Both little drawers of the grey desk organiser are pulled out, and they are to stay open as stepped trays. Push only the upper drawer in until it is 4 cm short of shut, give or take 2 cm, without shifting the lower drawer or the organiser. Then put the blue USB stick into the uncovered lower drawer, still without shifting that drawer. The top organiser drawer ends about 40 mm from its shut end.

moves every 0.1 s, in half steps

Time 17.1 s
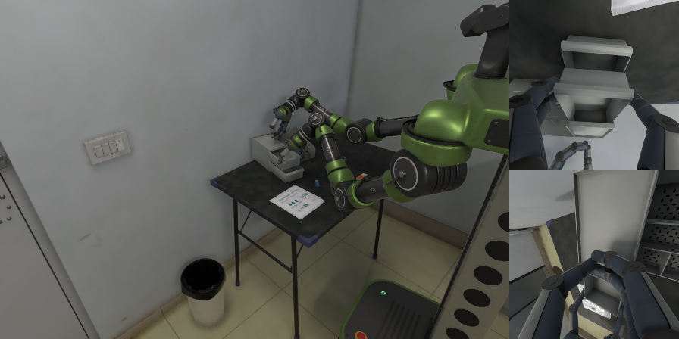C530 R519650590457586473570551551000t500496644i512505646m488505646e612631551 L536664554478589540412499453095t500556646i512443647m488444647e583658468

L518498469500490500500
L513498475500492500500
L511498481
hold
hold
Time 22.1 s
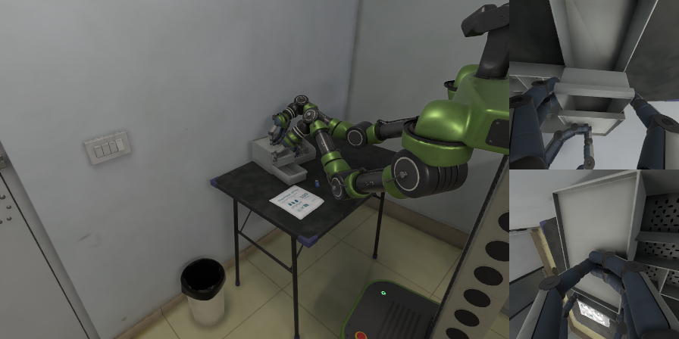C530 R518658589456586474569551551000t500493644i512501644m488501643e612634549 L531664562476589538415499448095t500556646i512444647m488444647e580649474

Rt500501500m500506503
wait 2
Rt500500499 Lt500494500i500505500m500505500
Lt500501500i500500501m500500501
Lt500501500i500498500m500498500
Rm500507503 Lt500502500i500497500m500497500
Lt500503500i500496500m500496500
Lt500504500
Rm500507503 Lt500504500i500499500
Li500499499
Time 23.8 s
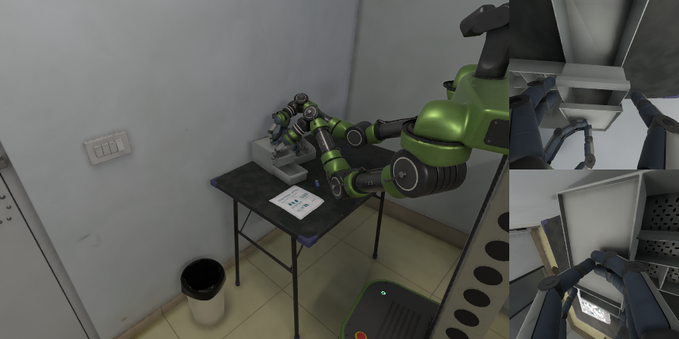C530 R518655589457586473570551551000t500493643i512504645m488506646e612634550 L531660562476589538415499448109t500564645i512438647m488438647e580649475

R515454505t500512493i500490495m500490495 L510468483
Rt500520488i500484491m500483491
R504488500t500516490i500486493m500486493
Rt500508496i500492497m500493497
Rt500501500i500498500m500498500 L501498498
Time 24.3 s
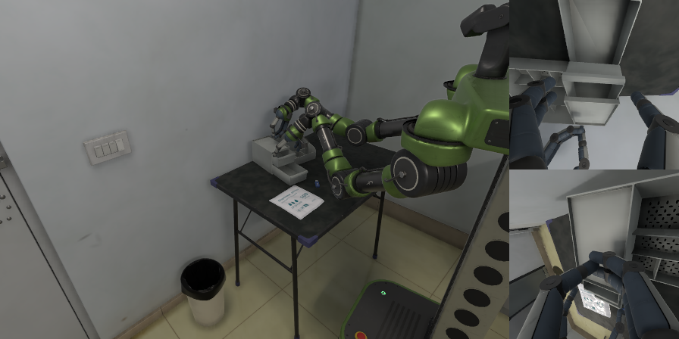C530 R520649590457586473570551551000t500498641i512502644m488502644e612632551 L532656560476589538414499448109t500564645i512438647m488437647e580649475

R502498496t500495503i500503501m500503502
Rt500495502i500503501m500503501
Rm500503501
hold
R502500496t500504499i500497499m500497499
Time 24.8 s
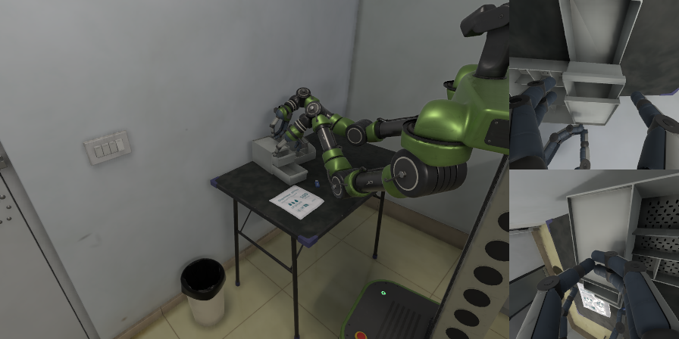C530 R520649590457586473570551551000t500493643i512505646m488506646e612632551 L532656560476589538414499448109t500564645i512438647m488437647e580649475

Rt500514493i500490495m500490495
Rt500496502i500500501m500500501
Rt500496503m500501502
hold
Rt500499502
R501498498t500503498i500496498m500496498 L500498496t500496500i500504500m500504500
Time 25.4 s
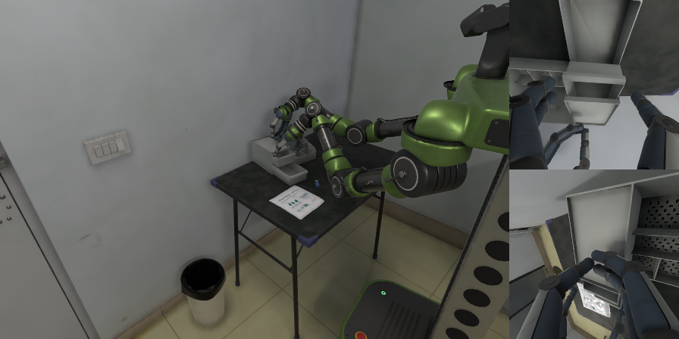C530 R520649590457586473570551551000t500492645i512505647m488505647e612632551 L532656560476589538414499448109t500564645i512438647m488437647e580649475

R505494504504502502500t500513493i500488495m500488495 L503498493t500488500i500512500m500512500
R513488515507504505500t500521487i500482491m500482490 L506496487t500488500
R527476532513508510500t500518489i500485492m500485492 L512494477t500488500i500511500m500512500
R542464547517512516500t500510494i500491495m500491495 L520492465t500488500i500512500m500512500
R558450563523518521500t500503499i500497499m500497499 L531492455498502499500t500488500i500512500m500512500
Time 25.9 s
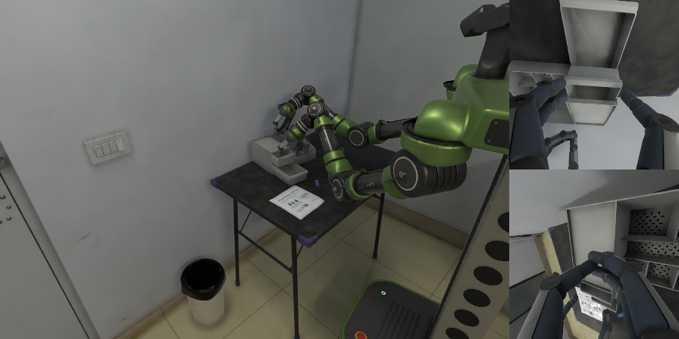C530 R525646596450585482569551551000t500496642i512500645m488500645e615635551 L534655556476589538414499448074t500546646i512454647m488455647e581651473

R569442566528520526500t500497502i500502501m500502501 L541496448495506498500t500488500i500512500m500512500
R580436566533522525500t500497501i500502501m500503501 L545502448490512498500t500488500i500512500m500512500
R588434559534522526500 L547510453488516497500t500488500i500512500m500512500
R594432550535522524500m500501500 L548518460484520497500t500499500i500501500m500501500
R598432541533520524500 L548522466482522496500t500495499i500504499m500504499
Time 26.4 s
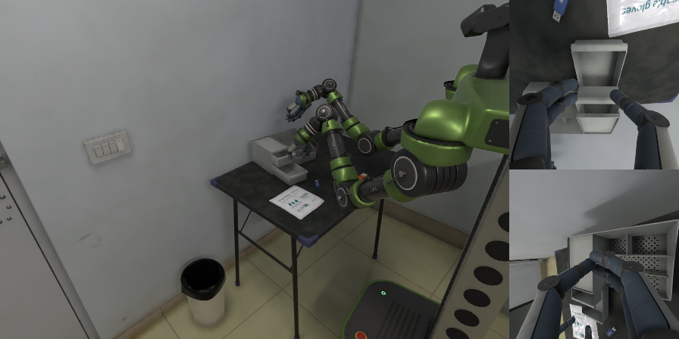C530 R541633609435576509568552552000t500493643i512502646m488503646e627646552 L544657547481592534410497457048t500533646i512467647m488468647e585657469

R594434531531520523500 L545528472482524496500t500496500i500504500m500504500
R586440523529518519500 L543530477482526496500
R567454512522514514500m500499500 L543532482480526496500t500497500i500505500m500504500
R546466505516508509500 L540532483480526496500t500496499
R524480500 L540530483480526496500t500499500m500502500
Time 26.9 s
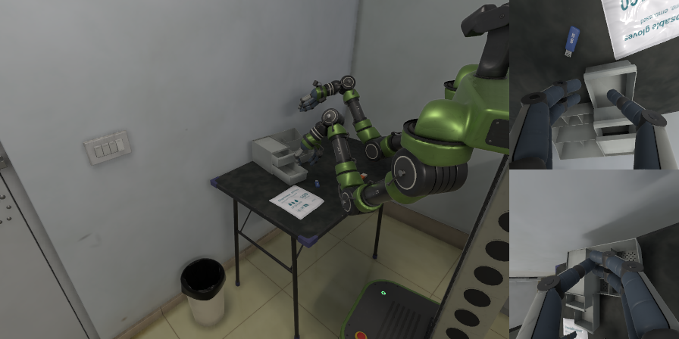C530 R556622614429564528567550554000t500493643i512502646m488503646e636653551 L553663543489597523404495474036t500527645i512473647m488473646e588661466

R510490498504502502500t500500501 L540532483480526496500
R503496497t500501501i500499500m500499500 L543532482480526496500
L542532484482524496500
Rt500501500 L540530483483524495500
L538528484485522495500
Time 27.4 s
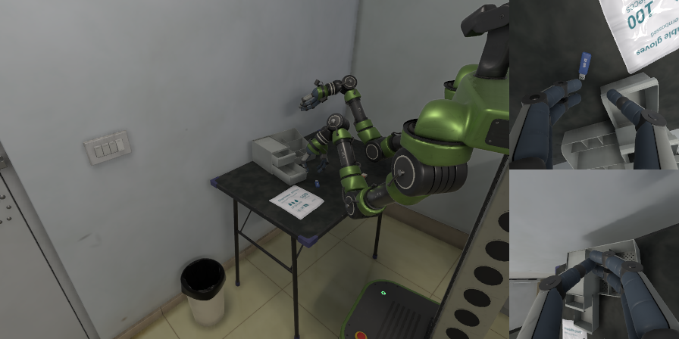C530 R557622614429564529568550554000t500493644i512502646m488503646e637654551 L561670540495599512400496493036t500527645i512474646m488474647e591663463

L532524486486520496500
L525518487488516497500
L519512491492512499500
L513508495495508498500
L508504497
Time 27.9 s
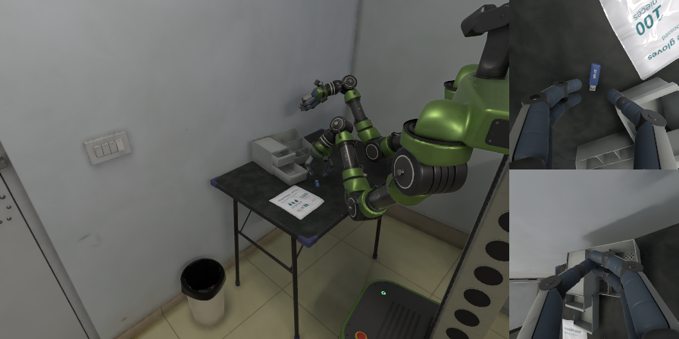C530 R557622614429564529568550554000t500494644i512502646m488503646e637654551 L566674538498600505400497503036t500527645i512474646m488474647e593665462

L503502497498502499500
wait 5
R499496497
hold
hold
L500510496498502499500t500498500i500501500m500501500
L498522495496504498500t500495499i500504499m500504499
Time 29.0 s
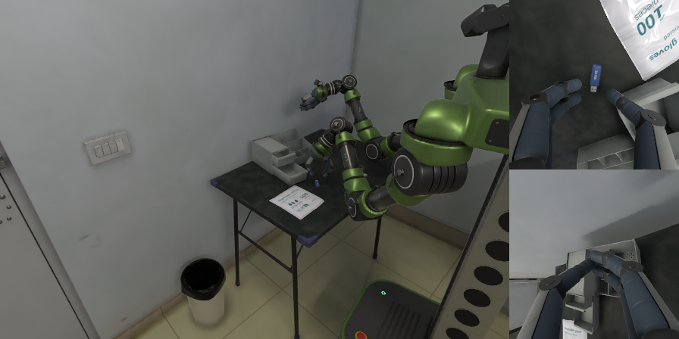C530 R556622614429564529568550554000t500494644i512502646m488503646e637653551 L566675538498600504400498504035t500526645i512474646m488474647e593665462

L495540491493506497500t500498500i500501500m500501500
L495548491493506495500t500495499i500504499m500504499
L496546494495506496500t500499500i500501500m500501500
L498538495t500495499i500504500m500504500
L499528497t500502501i500499501m500500501
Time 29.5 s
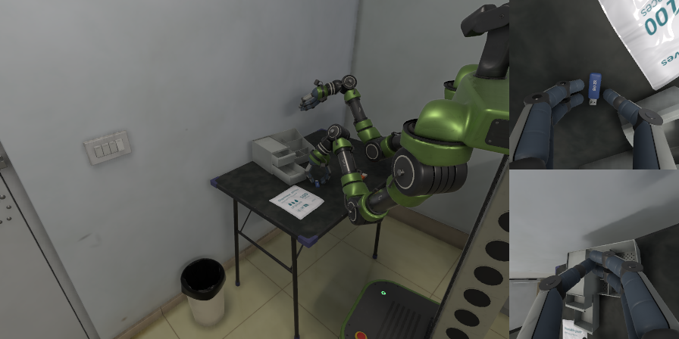C530 R556622614429564529568550554000t500494644i512502646m488503646e637653551 L566684537501600500400500507026t500521645i512478646m488478646e592667459

L499522497500500500500
L501512498
Lm500499500
Lt500502500
hold
Lt500503500m500498500
Lt500503501
Lt500497500i500504500m500504500
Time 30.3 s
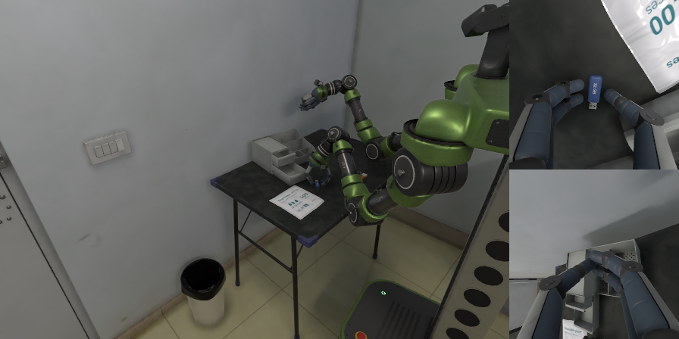C530 R556622614429564529567550554000t500494644i512502646m488503646e637653551 L566685537500600500400500507029t500524645i512477646m488477646e593668458

hold
Li500505500
Lt500496500i500504500m500504500
Li500504500m500504500
Lt500496500i500504500m500504500
Lt500496500i500504500m500504500
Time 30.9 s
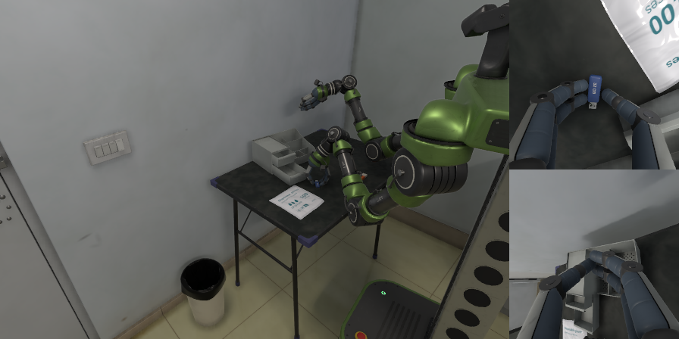C530 R556622614429564529567550554000t500494644i512502646m488503646e637653551 L565685537500600500400500507019t500519645i512483646m488484646e593668458

Li500504500m500504500
Lt500496500i500504500m500504500
Lt500501500i500499500m500499500
Lt500497499i500502499m500502499
Lt500494497i500504498m500504498
L500500496t500494498
L500492496
L500482496
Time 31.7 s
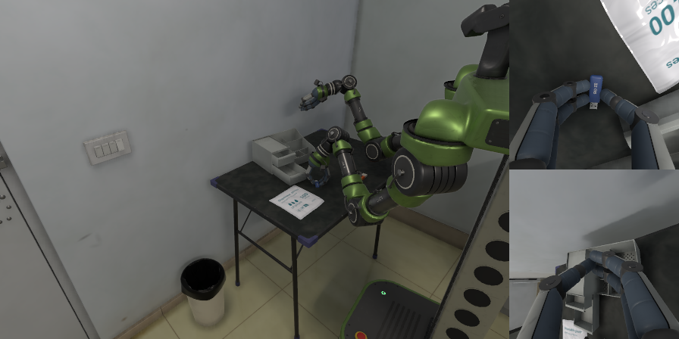C530 R556622614429564529568550554000t500494644i512502646m488503646e637653551 L566685536500600500400500507014t500517644i512486646m488486646e593668458

L501466498
L497450501
L489430504502498501500
L474420508504496502500
L458418516507492505500
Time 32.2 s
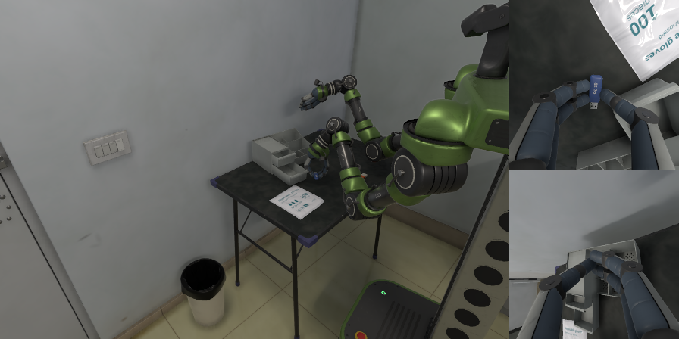C530 R556622614429564529567550554000t500494644i512502646m488503646e637653551 L563673538500600501400500506014t500517644i512486646m488486646e591664462

L436432526508490506500
L414448536512486507500
L399466541516484509500
L398480542516482509500
L412490535514486508500
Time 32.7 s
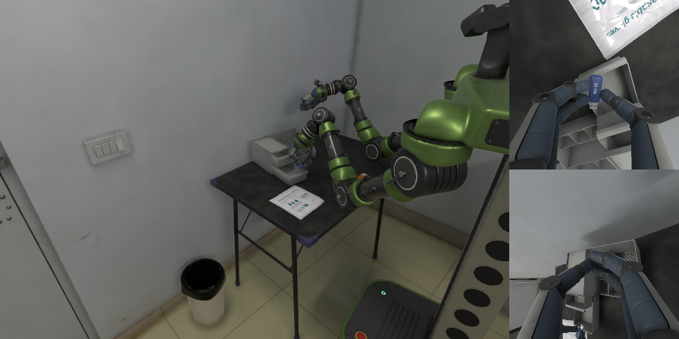C530 R556622614429564529568550554000t500494644i512502646m488503646e637653551 L545665546494599509400495496014t500517644i512486646m488486646e584656469

L436496526511490505500
L460498515507494503500
hold
hold
hold
hold
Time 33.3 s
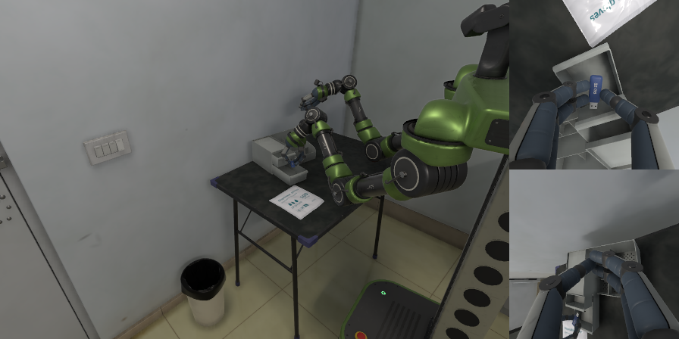C530 R556622614429564529567550554000t500494644i512502646m488503646e637654551 L538665549492599513401493492014t500517644i512486646m488486646e580654471

L501508498502500501500
L502522501
L501540503
L498554505
L494560508
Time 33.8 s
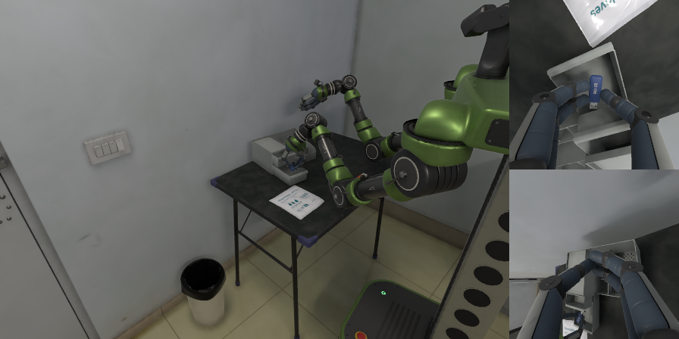C530 R556622614429564529567550554000t500494644i512502646m488503646e637653551 L538671550492599513401493492014t500517644i512486646m488486646e581655469

L491558511
L491550511
L492542508
L496532505
L497524501
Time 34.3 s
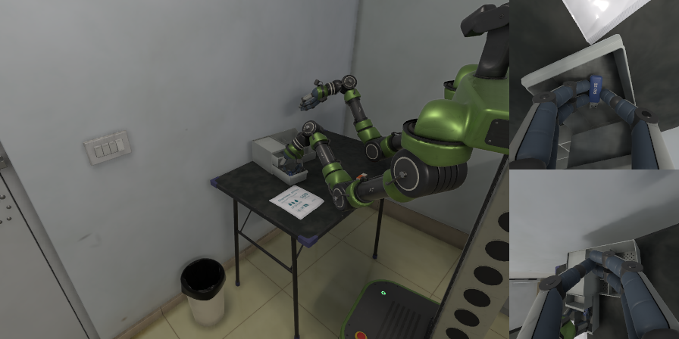C530 R556622614429564529568550554000t500494644i512502646m488503646e637653551 L537681552492599513401493492014t500517644i512486646m488486646e581657468

L500514500
hold
hold
hold
Lt500496499i500503499m500503499
Lt500499500i500501500m500501500
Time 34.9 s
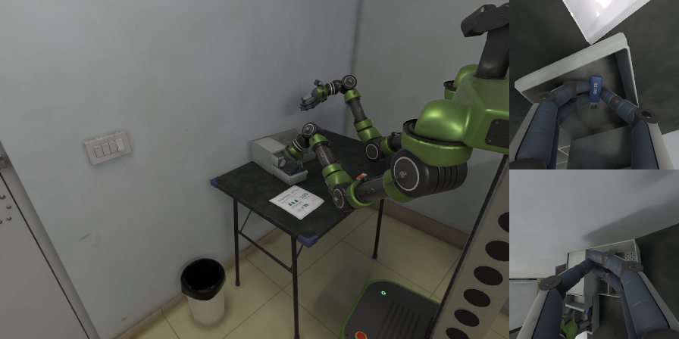C530 R556622614429564529567550554000t500494644i512502646m488503646e637653551 L537682552492599513401493492014t500517645i512486646m488486646e581657468

Lt500501500i500499500m500499500
Lt500502500i500498500m500498500
hold
L499498497
L499496497
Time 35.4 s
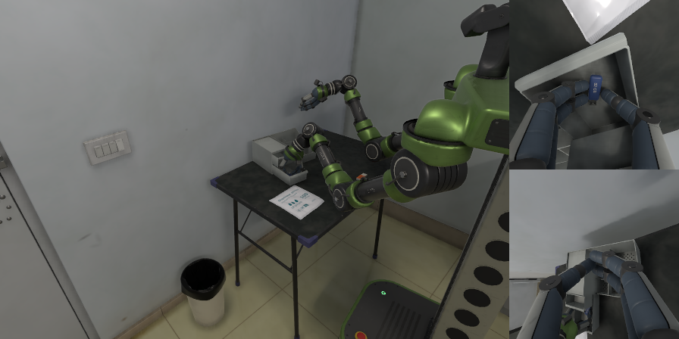C530 R556622614429564529567550554000t500494644i512502646m488503646e637653551 L537682552492599513401493492017t500519645i512484646m488484646e581657468

L500488496
L503476493
L506458487i500498500m500498500
L509444484m500497500
L510430483
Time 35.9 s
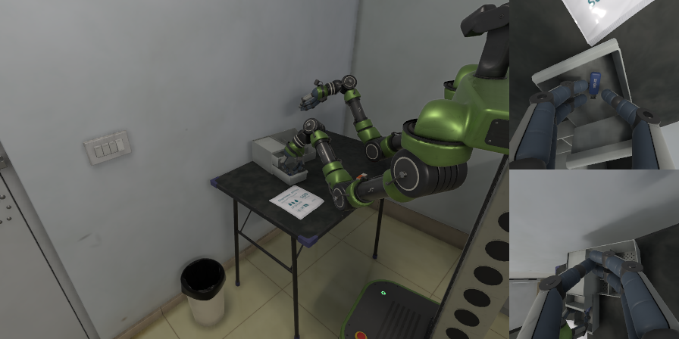C530 R556622614429564529567550554000t500494644i512502646m488503646e637653551 L537676551492599514401493491019t500519645i512483646m488482646e581657468

L510424483t500501501i500498501
L513418480
L516416474
L523410464
L526410457
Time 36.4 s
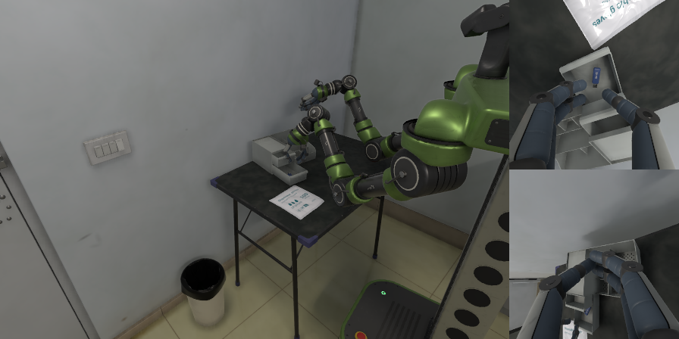C530 R556622614429564529567550554000t500494644i512502646m488503646e637653551 L541659546492599514401493492022t500520646i512481647m488481646e581654471

L524422460
L517442471
L510468483
hold
hold
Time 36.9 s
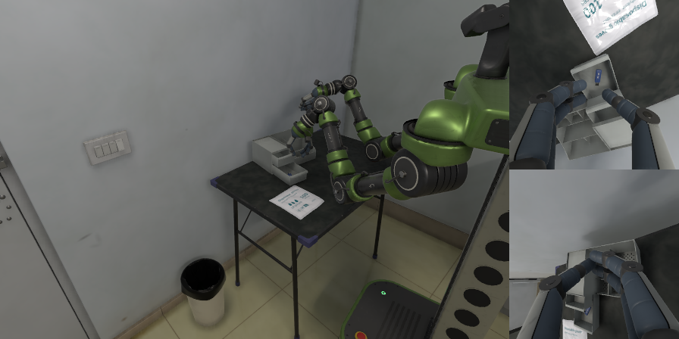C530 R556622614429564529568550554000t500494644i512502646m488503646e637653551 L543650542492599514401493492022t500520646i512481647m488481646e582653472

hold
L499498497
Rt500497500i500504500m500503500
Rt500489501i500512501m500512501
Rt500485501i500517500m500513500
Rt500487501i500515500m500515500
Ri500510500
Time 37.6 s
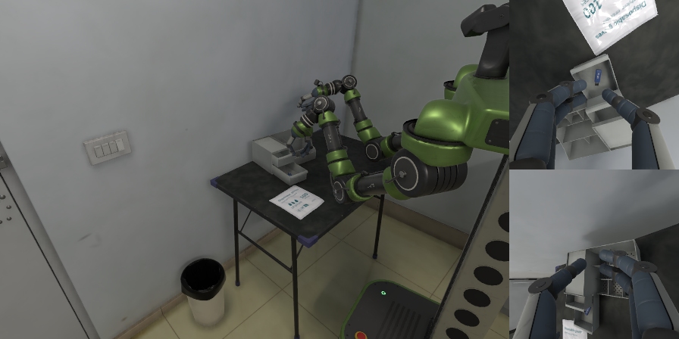C530 R556622614429564529567550554021t500479645i512518646m488517646e637653551 L543650542492599513401493492022t500520646i512481647m488481646e582652472

hold
hold
hold
hold
hold
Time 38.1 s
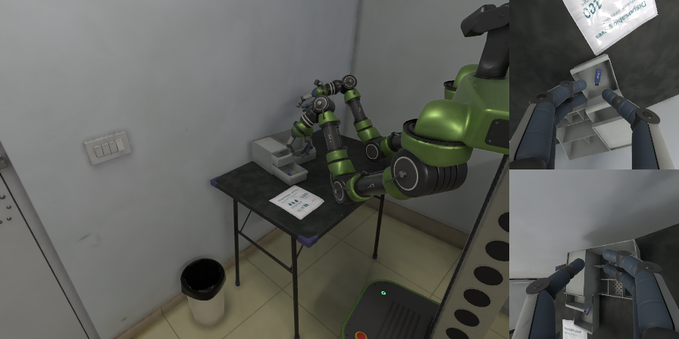C530 R556622614429564529567550554026t500477645i512521647m488521646e637653551 L543650542492599513401493492022t500520646i512481647m488481646e582652472

hold
hold
hold
hold
hold
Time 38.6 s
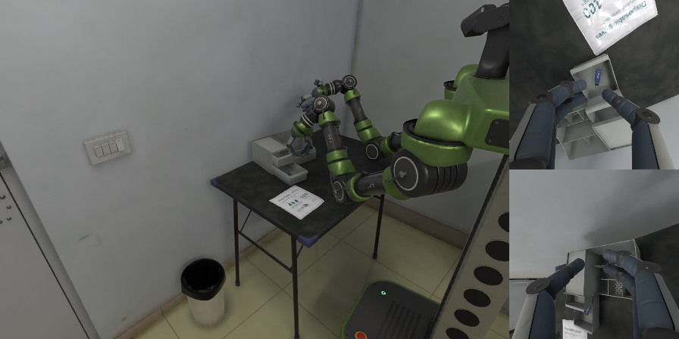C530 R556622614429564529567550554026t500477645i512521647m488521646e637653551 L543650542492599513401493492022t500520646i512481647m488481646e582652472

done
